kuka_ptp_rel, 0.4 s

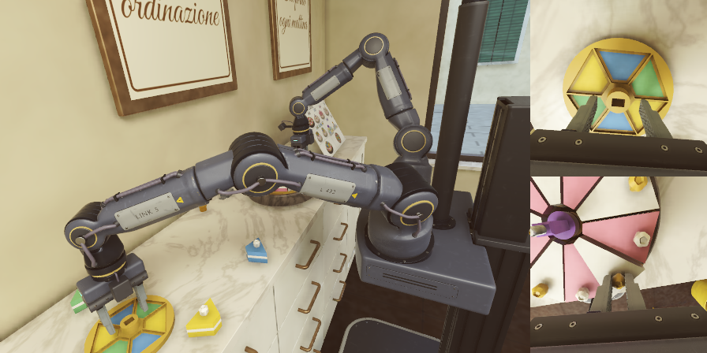R joints -6 26 2 102 -27 62 27, 442 -202 120, -6 -5 -100, -6 -100 6, 18. L joints 35 55 -5 37 -12 75 -49, 540 589 44, 0 -1 -100, -24 -97 0, 60. Torso joints 570. Base. Camera 43 817 516, 46 -80 -38, -88 -47 -8

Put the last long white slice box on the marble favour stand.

R: PTP_REL {A1 1.95, A2 -1.69, A3 0.10, A4 3.92, A5 0.20, A6 -6.91, A7 -0.96}
R: GRIP(13.9)
L: PTP_REL {A1 0.37, A2 1.14, A3 0.00, A4 0.19, A5 0.04, A6 -1.37, A7 -0.01}
